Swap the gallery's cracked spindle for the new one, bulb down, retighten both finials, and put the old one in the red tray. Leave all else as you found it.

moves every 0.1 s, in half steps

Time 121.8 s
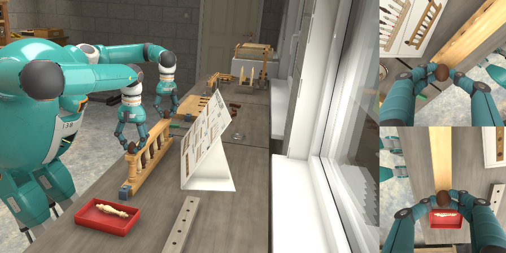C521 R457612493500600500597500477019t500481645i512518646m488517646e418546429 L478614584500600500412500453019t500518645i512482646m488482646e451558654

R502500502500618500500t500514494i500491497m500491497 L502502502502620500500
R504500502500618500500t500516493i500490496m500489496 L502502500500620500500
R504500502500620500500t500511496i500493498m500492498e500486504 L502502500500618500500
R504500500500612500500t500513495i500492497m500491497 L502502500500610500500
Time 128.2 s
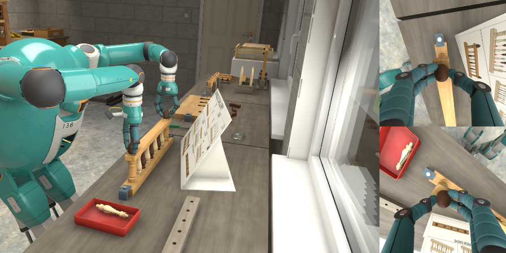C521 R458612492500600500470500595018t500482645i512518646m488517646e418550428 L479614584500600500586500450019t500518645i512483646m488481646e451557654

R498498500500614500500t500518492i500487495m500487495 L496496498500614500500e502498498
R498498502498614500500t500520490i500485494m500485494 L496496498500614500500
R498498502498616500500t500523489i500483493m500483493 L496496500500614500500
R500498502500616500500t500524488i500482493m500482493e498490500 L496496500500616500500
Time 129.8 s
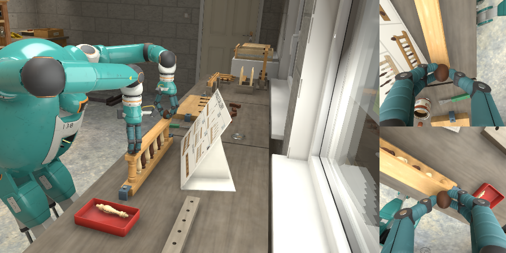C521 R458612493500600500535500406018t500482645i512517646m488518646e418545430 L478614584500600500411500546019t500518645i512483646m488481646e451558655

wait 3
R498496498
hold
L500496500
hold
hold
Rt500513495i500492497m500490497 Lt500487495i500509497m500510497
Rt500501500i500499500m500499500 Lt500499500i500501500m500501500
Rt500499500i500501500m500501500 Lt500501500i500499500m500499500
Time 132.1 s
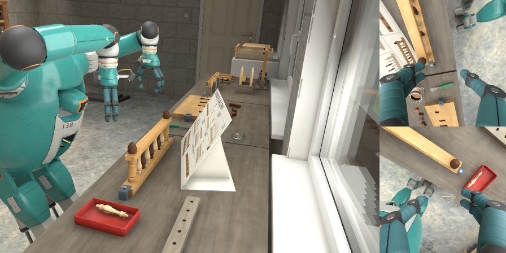C521 R438585497501600500534500406069t500456645i512543646m488543646e410529428 L459586589500600500412500547069t500544645i512458647m488457647e442544660

R494496502 L494496502
L500500500
hold
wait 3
R500500502
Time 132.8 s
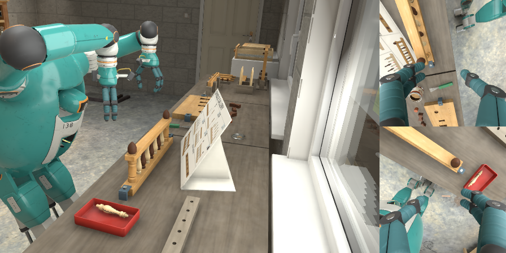C521 R438584497500600500534500406069t500456645i512543646m488543646e409529428 L459586589500600500412500547069t500544645i512458647m488457647e442544661

hold
hold
hold
hold
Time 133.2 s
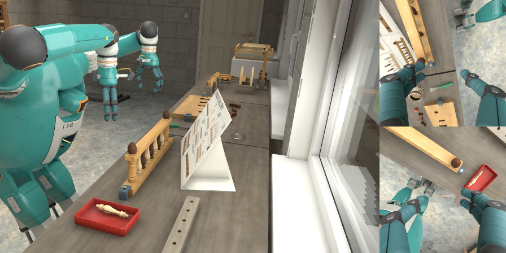C521 R438584498500600500534500406069t500456645i512543646m488543646e410529428 L459586589500600500412500547069t500544645i512458647m488457647e442544661

hold
hold
hold
hold
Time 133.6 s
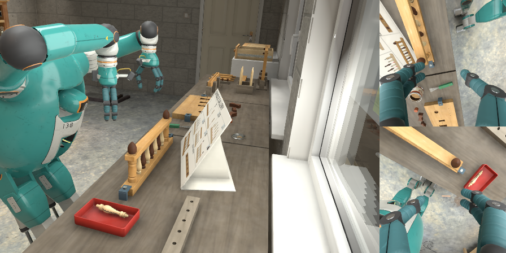C521 R438584498500600500534500406069t500456645i512543646m488543646e410529428 L459586589500600500412500547069t500544645i512458647m488457647e442544661

done
